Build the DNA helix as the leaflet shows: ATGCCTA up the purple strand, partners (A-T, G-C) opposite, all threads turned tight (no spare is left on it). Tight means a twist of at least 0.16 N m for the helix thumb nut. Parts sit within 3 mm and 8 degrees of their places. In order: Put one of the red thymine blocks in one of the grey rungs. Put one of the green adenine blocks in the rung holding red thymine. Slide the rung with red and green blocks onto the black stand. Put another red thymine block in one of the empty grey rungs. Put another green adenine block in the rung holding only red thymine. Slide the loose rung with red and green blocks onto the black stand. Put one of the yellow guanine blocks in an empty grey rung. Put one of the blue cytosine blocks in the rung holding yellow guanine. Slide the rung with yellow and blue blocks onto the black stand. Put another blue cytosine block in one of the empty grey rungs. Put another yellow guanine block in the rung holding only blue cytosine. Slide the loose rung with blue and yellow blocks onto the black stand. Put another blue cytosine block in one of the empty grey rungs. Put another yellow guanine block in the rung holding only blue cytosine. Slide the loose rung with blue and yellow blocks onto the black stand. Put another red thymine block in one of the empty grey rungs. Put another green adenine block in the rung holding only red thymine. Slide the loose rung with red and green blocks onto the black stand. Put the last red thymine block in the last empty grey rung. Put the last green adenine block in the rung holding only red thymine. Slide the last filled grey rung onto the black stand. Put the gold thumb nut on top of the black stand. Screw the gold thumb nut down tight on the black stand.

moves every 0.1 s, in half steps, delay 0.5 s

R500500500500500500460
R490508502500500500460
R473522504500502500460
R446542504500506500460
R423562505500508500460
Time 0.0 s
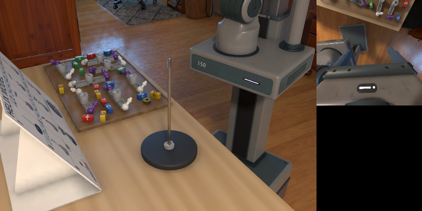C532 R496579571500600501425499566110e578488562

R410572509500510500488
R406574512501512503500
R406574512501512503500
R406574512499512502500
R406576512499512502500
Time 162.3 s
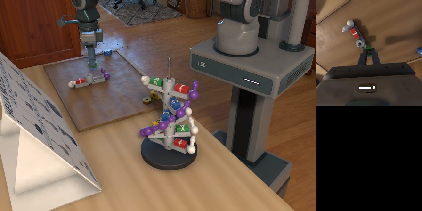C532 R442632533500600501479499598014e509526498

R500500500
hold
hold
R500522500501500498500
R500540500
R498542499
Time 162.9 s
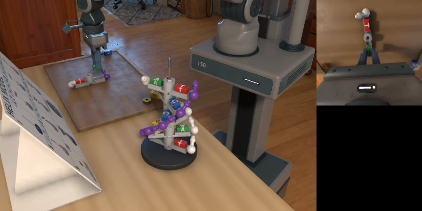C532 R446633529500600501453499588014e512522500

R499530502
R500520500
R500512500
R500506500
hold
hold
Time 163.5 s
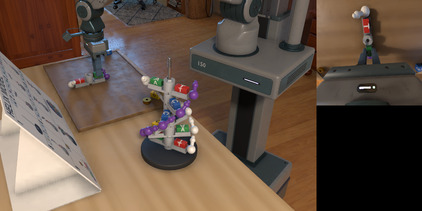C532 R446640529501600501453499588014e509526499

R500500500500500500512
hold
hold
hold
hold
hold
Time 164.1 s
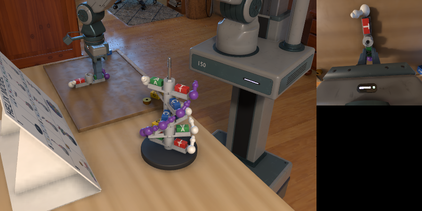C532 R446642530500600501453499588014e508527499

R502486501
R504474502497500505500
R499470497485500524500
R496474495477500540507e530430563
R496478500482502535500e526440563
R496484498488500523500e514460550
R497492496494500512500
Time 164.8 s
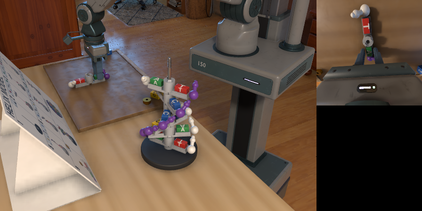C532 R446641530500600501453499588026e509526500

hold
hold
hold
hold
R499520502
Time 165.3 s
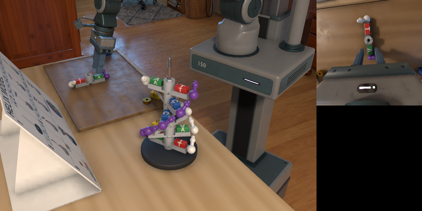C532 R445635529476596488453500589033e514513513

R501538503500498500500
R499544502
R500536500
R500526500
R500516500
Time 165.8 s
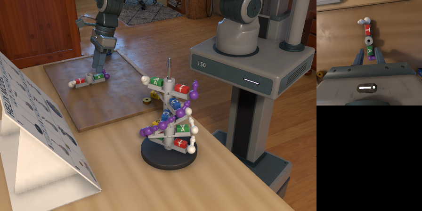C532 R445635529473595487454500589033e515512514

R500506500499500502500
hold
hold
R500500500500500500467
hold
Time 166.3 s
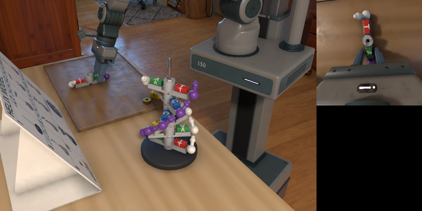C532 R445645529474596487453500588033e509516515

hold
hold
hold
hold
R504478497
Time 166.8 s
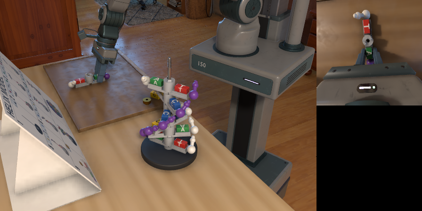C532 R446645529473595486453500588022e508517516

R507452490
R521424473500504500500
R535410450500508500500e592446471
R548408435500510500500e605448467
R554416427500510500500e610454471
R556422423500510500500e610462479
R558426420500510500500e609470480
R561432417500512500500e609478482
